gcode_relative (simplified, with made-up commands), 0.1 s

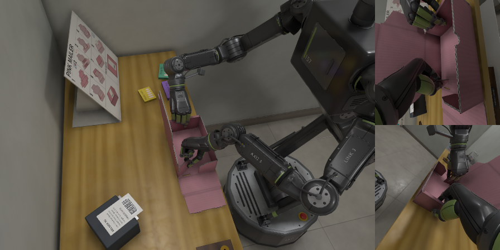R 498 -98 801, 2 14 -99, -2 99 14, 1, tips 15 34 124, 16 57 126, 7 44 67, -10 40 65, -21 39 59. L 529 85 800, 40 30 -86, -60 80 0, 0, tips 15 -38 124, 17 -50 125, 7 -45 63, -10 -43 56, -22 -42 51. Base. Camera 687 620 1680, -17 -62 -77, -97 23 4

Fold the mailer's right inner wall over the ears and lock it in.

T1 G91 G1 X0.3 Y-0.1 Z3.7 A-0.5 B0.1 C0.3 S0.0
T1 M100 (thumb) 0.0 3.9 -0.5
T1 M100 (index) 0.4 -1.8 -0.6
T2 G91 G1 X0.4 Y0.0 Z-0.3
T2 M100 (thumb) -0.3 0.9 1.1
T2 M100 (index) -0.5 -1.2 1.4
